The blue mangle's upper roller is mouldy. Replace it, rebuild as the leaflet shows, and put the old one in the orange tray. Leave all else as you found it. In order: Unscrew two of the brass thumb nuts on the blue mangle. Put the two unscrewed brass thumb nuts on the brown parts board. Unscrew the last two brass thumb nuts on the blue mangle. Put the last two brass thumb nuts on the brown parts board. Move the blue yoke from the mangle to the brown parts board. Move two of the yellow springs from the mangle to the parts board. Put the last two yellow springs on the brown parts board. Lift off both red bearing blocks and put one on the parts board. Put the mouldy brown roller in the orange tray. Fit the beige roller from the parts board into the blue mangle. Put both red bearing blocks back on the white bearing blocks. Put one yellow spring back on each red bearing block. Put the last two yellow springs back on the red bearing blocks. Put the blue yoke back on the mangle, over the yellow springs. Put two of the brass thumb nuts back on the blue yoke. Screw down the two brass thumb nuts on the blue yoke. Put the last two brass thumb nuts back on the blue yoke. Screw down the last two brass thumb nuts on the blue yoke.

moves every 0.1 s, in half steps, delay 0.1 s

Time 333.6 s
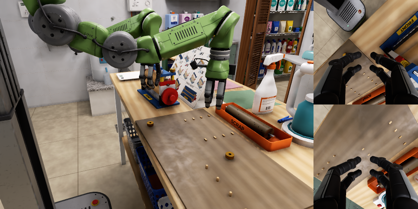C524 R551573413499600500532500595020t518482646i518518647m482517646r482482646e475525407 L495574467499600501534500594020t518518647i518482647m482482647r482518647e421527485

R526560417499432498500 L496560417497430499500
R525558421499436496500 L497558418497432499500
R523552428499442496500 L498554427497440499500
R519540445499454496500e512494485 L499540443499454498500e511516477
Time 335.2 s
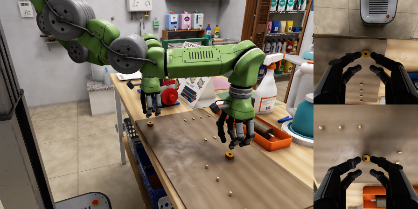C524 R560592388500600500465500594020t518482646i518518647m482517646r482482646e482526396 L495592442500600500465500594020t518518647i518482647m482482647r482518647e425536474

hold
R496524501 L494526500
R494550500502500499500 L491552499
R492558501 L494558500
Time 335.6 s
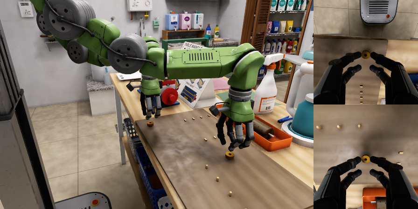C524 R559596389500600500465500594020t518482646i518518647m482517646r482482646e482526396 L494596442499600500465500594020t518518647i518482647m482482647r482518647e425536474

R496546501t500502500i500497500m500498500r500502500 L498544501t500497500i500503500m500503500r500497500
R496526501t500504500i500495500m500496500r500505500 L497524503t500495500i500505500m500505500r500495500
Rm500496500 L496508501499500498500t500495500i500505500m500505500r500495500
Rt500504500i500495500m500496500r500505500 L496500501t500495500i500505500m500505500r500495500
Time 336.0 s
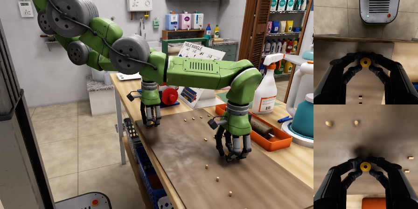C524 R559605388500600501465499594014t518485646i518515647m482515646r482484646e483526395 L494604442499600500465500594014t518515647i518485647m482485647r482515647e424538474

Rt500504500i500495500m500496500r500505500 Lt500495500i500505500m500505500r500495500
Rt500504500i500495500m500496500r500505500 Lt500495500i500505500m500505500r500495500
Rt500504500i500495500m500496500r500505500 Lt500495500i500505500m500505500r500495500
Rt500504500i500495500m500495500r500505500 Lt500495500i500506500m500506500r500495500
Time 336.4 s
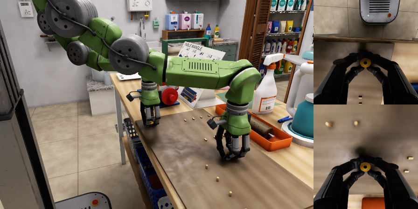C524 R559604389500600500465500594004t518489646i518510647m482511646r482490647e483526395 L494604442500600500465500594002t518509647i518490647m482490647r482510647e424538474

Rt500504500i500495500m500495500r500505500 Lt500499499i500502499m500502499r500498499
Rt500504500m500495500r500505500 Lt500495498i500507497m500507497r500493497
Rt500501500i500498499m500499499r500502499 Lt500492496i500513494m500512494r500488494
Rt500505498i500491496m500492497r500508496 Li500512495r500488495
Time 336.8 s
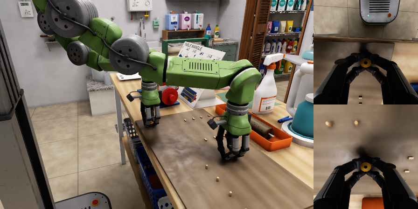C524 R559604388500600500465500594000t518493647i518507647m482507647r482493647e483526395 L494605442500600500465500594000t519506646i518493646m482493646r482507646e424538474

Rt500509496i500485493m500486494r500514493 Lt500493497
Rt500508496i500487494m500488495r500512495 Li500508496
R496494501t500507497 L498496501m500508496
R496484501i500492496 L498486501i500509496m500509496r500491496
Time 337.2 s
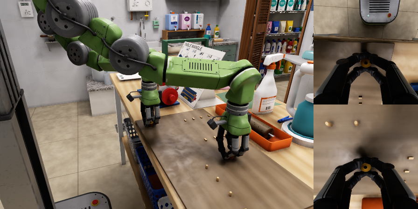C524 R559604389500600500465500594000t519496645i518501645m482503646r482497645e483526395 L494605442500600500465500594000t519503645i518497645m482497645r482503645e424538474

R495472504500498500500 L497474503500498500500i500507497m500508497r500493497
R489460517500488500500 L495460517500488500500
R480450534500474500500 L493452534500476500500i500508496r500492496
R469444557498454501500t499507497i500490495m500490495r500510495 L489448559500460500500m500508496r500491496
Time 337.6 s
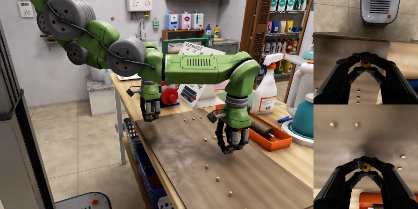C524 R558598391500600501459500591000t519495646i518501645m482503646r482498646e481527396 L494598444500600500459500591000t519503645i518497645m482497645r482503646e423538475

R461444575498438501500t499508496i500488494m500488494r500512494 L487446579500446500500t499493497i500510495m500510495r500490495
R456446585500432500500 L486446588500438500500i500511494m500511494r500488494
R456446585501432502500t500509496i500487494m500487494r500513494 L488446587501436502500t499492496i500512494m500512494
R457446583501432502500 L488446587501436502500
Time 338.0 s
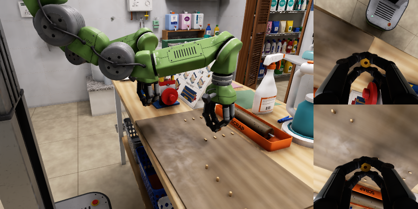C524 R550587407501600500424501565000t519495646i518501645m482504646r482498645e473532402 L492587460501600499427501568000t519503646i518497645m482497645r482503645e419539482

R459446582501430502500m500487493 L488446587503436501500
R457448583501430502500t499510495i500487493m500486493r500513493 L488446587503436501500
R456448585501430502500 L488448587501436502500
R456452585499432503500e490498533 L488454587501436502500e495466527
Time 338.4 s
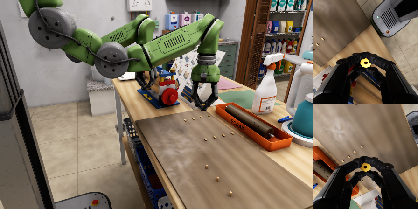C524 R541575424501600500402501520000t519495646i518501646m482504646r482498646e468533409 L490575479501600500404501528000t519503645i518497645m482497645r482503645e416538488

R458458585499432503500i500486493e490490533 L488460587501438502500e492458526
R458464585501430502500i500487493e485476531 L486466588501438502500e492462526
R455474584501430502500e483472529 L486472588501436502500e493468524
R457474583500432500500e483472529 L488474585503436501500e495468523
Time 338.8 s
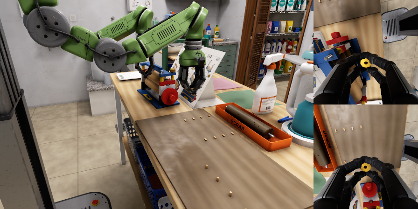C524 R532567442501600500405501469000t519495646i518502646m482504646r482498646e464530416 L487568497500600499402500481000t519503645i518497645m482497645r482503645e414531493

R457474583500434500500e485470531 L488474585502438499500e498468524
R456474581501432502500e488468532 L488474585502438499500e500470525
R458474580501432502500e490468531 L488476585501438502500e505474526
R459474582500434500500i500486493e492472532 L488476585501438502500e512482528
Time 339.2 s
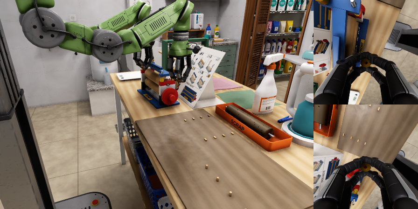C524 R523562460501600500432500426000t519495646i518502646m482504646r482498646e460524422 L485562516500600500421500438000t519503645i518497645m482497645r482503645e413524499

R459474582500432500500 L490474586502438499500e513488530
R458474580501432502500i500487493 L489474584502438499500
R458474580503434501500i500486493 L489474582500438500500
R460482578502436499500i500487493 L488482581500442500500
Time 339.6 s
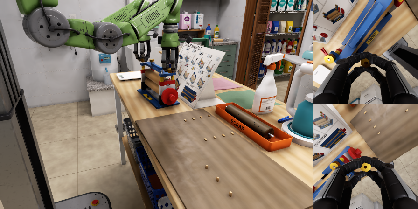C524 R515557478500600500477500403000t519495646i518502646m482504646r482498646e458519430 L483557534500600499458500409000t519503645i518497645m482497645r482503646e415521505

R461490571500440500500 L488490574503446501500
R470498553500454500500i500486492 L490498555503458501500
R480504534502470499500i500487493 L493504534502472499500
R488504515503484501500 L496504514502486499500
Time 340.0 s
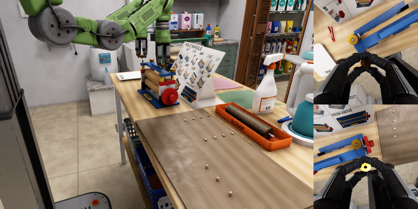C524 R508556492501600499516499401000t519495646i518502646m482504646r482498646e457518438 L481556549500600499492499400000t519503645i518497645m482497645r482503646e418520512

R494500502i500486493 L498500501
hold
hold
hold
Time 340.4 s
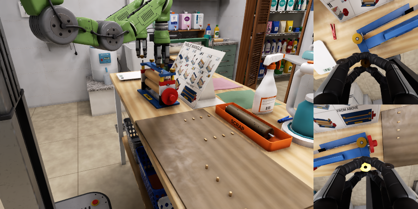C524 R507556493500600500521500402000t519495646i518502646m482504646r482498646e457519439 L481557550500600500496500400000t519503645i518497645m482497645r482503646e418521513

hold
hold
L499498496
hold
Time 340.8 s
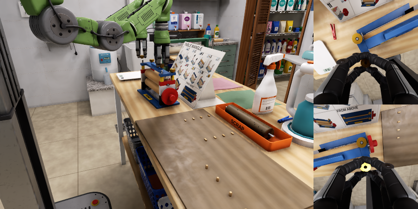C524 R507556493500600500520500402000t519495646i518502646m482504646r482498645e457519439 L481557550500600500496500400000t519503645i518497645m482497645r482503646e418521513

hold
hold
hold
hold
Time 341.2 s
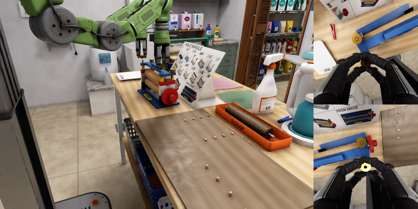C524 R507556493500600500520500402000t519495646i518502646m482504646r482498645e457519439 L481557550500600500496500400000t519503645i518497645m482497645r482504646e418521513

hold
hold
Ri500487493
R499498496i500486493
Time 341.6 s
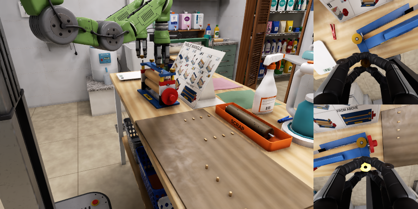C524 R507556493500600500520500402000t519495646i518502646m482504646r482498645e457519439 L481557550500600500496500400000t519503645i518497645m482497645r482504646e418521513

R500500494i500487493 L501500496
R501504491499500498500i500486493 L503502497
R500506494 L501502497
R499506496 L499502498
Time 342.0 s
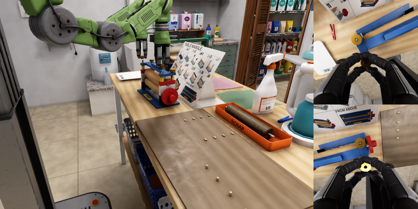C524 R507557492501600500520500402000t519495646i518502646m482505647r482498645e457519439 L481557550500600500496500400000t519503645i518497645m482497645r482504646e419522513

R499504498 L499506496
R499508498 L499508496
R497516497 L497514497
R497522497 L497520499
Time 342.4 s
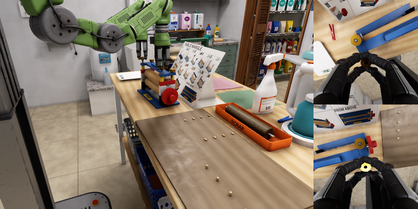C524 R508559493501600500520500402000t519495646i518502646m482505647r482498645e457520439 L481559550500600500496500400000t519503645i518497645m482497645r482504646e419523513

R497518497 L497516499
R499504498 L499506498
Lr500487493
L497498497
R499498498500506500500 L497498497500506500500
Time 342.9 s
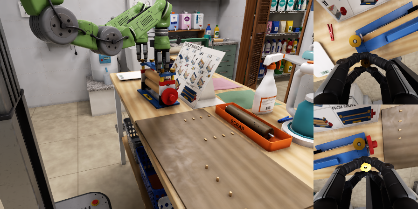C524 R507562492501600500520500402000t519495646i518502646m482505647r482499645e457523438 L481562550500600500496500400000t519503645i518497645m482498645r482504646e419525513

R499498498500542500500 L497498499500542500500
R499498496500584500500m500484492 L497498499500584500500
R499498496502608499500 L497498497500608500500e495476498
R499498498502612499500 L497498497500612500500
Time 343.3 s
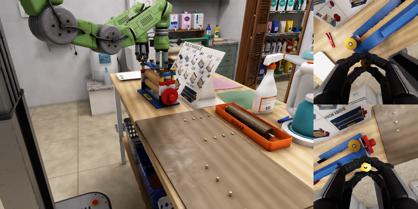C524 R507562492501600500489500401000t519494647i518502646m482506647r482499645e457521438 L481562550500600500465500406000t519502645i518497646m482498645r482505646e418524512

R499498498500612500500 L497498497499612498500
R499498496500612500500 L497498499501612497500
R499498496502612499500 L497498499502612499500
R499498496502612499500 L497498499502612499500
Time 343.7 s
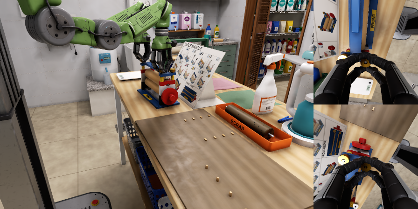C524 R507562493500600500419500441000t519494647i518502646m482506647r482499645e456517437 L481562550501600500407500463000t519502645i518495646m482498645r482504645e417520512

R499498496500614500500 L497498499500614500500e497474499
R499498496500612500500e503486501 L497498499500612500500
R499498496500612500500 L497498499502612499500
R499498496502612499500 L497498499502612499500
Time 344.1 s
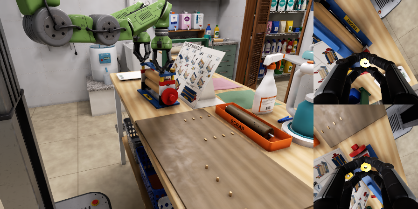C524 R507562493500600500402501521000t519494647i518502646m482506647r482499645e455514437 L481562550500600499410501545000t519501644i518495646m482497645r482504645e416515511

R499498496502612499500 L497498499502612499500
R499498496500612500500 L497498499502612499500
R499498496500612500500i500487493 L497498497500612500500
R499500498500612500500i500486493 L497498497500612500500e503498501
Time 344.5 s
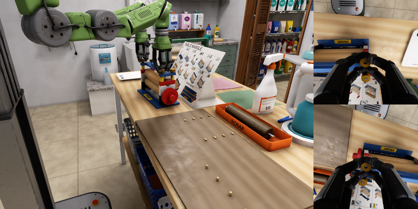C524 R507562492500600500450500587000t519494646i518502646m482507648r482499645e455509436 L481562550500600500473500596000t519501644i518494647m482497645r482504645e415511511

R499498498502612499500 L497498497501612497500
R499498496502614499500i500487493 L497498499501612497500e501504502
R499498496502612499500e503486501 L497498499502612499500
R499500498500612500500e503496503 L497498499502612499500e503498501
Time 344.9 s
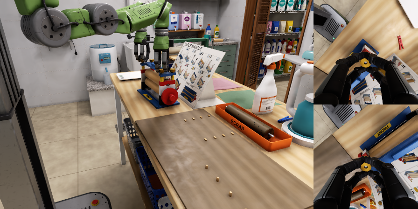C524 R507562492501600500532500595000t519494646i518502646m482508648r482499645e454505436 L481562550501600500553500585000t519501644i518495646m482498645r482505646e415511511

R499498498500612500500i500486492 L497498499500612500500e503506503
R499498498502612499500i500487493e503502501 L497498499500612500500
R499500498502612499500e503504501 L497498499502612499500e503500501
R499498496502612499500e503504501 L497498499501614497500e503504501
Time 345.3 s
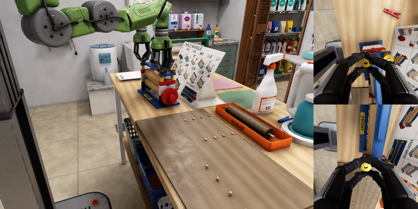C524 R507562493500600500591500541000t519494646i518502646m482507648r482499645e454504436 L481562550500600499599500517000t519502645i518495646m482498645r482505646e415510511

R499498496500612500500e503502503 L497498499499612498500
R499500498500614500500e503502501 L497500499500612500500e503500501
R499500498500612500500t500507496i500492495m500488493r500506496e503498501 L497500499502612499500t500497499i500510495m500506497r500489495
R499498496502602499500t500499499i500503499m500498497r500496500e503502501 L499498498502602499500t500505501i500499498m500496500r500499498e503502501
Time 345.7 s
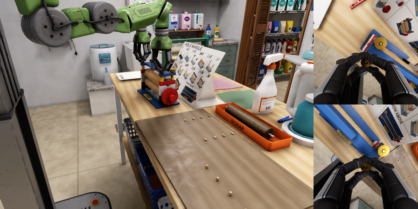C524 R507562493500600500591500459000t519494647i518502646m482507648r482499645e455504436 L481562550500600499578500438000t519502645i518495646m482499645r482506646e415510511

R499500496500528500500t500493500i500511501m500506499r500488502 L499500498500528500500t499511502i500491500m500488502r500507500
R499498498500442500500t499493500i500511501m500508500r500487502 L499498496500442500500t499512502i500490501m500487502r500509501
R499498498500398500500i500511501m500510501r500487502 L499498498500398500500t499511501i500489501m500487502r500510501
R497498499500390500500m500505500r500492501 L497498499500388500500t500505500i500495501m500494501r500505501
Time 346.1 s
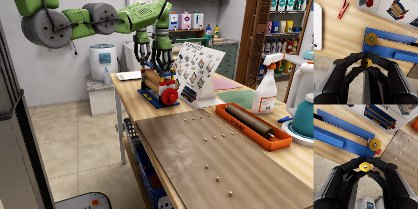C524 R508562492500600500581500441005t519488646i518510646m482510646r482491646e455505436 L481562550500600500564500423005t518511647i518490646m482490646r482511646e415512511

R497500497500390500500t500499500i500502500r500497500 L497498497500388500500t500501500m500498500r500501500
R497498497500388500500r500501500 L499498496500388500500m500501500
R499498496500388500500r500501500 L499498496500388500500i500501500
R499498498500388500500r500501500 L499498498498388501500
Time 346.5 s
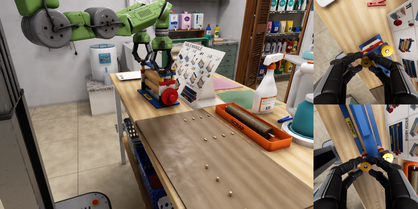C524 R507562492500600500598500519013t518486647i518515646m482515646r482484646e455509436 L481562550500600500600500496015t518515647i518485647m482485647r482515647e416516511

R499500498500390500500 L499498498498388501500
R497500499498390501500 L499498498501388502500
R497500499498390501500 L499500496501388502500
R499498498500390500500 L497498497500388500500
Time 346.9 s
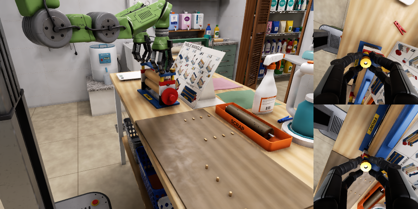C524 R508562492500600500552500585013t518485647i518515646m482515646r482485646e455512437 L481562550500600500570500572013t518515647i518485647m482485647r482515647e417521512

R499498496500388500500 L497498497500388500500e503504503
R499498496500388500500e503508503 L499498498498388501500e503492501
R497498497500388500500 L499498498498388501500
R497498499500390500500 L499498498500388500500e503500501
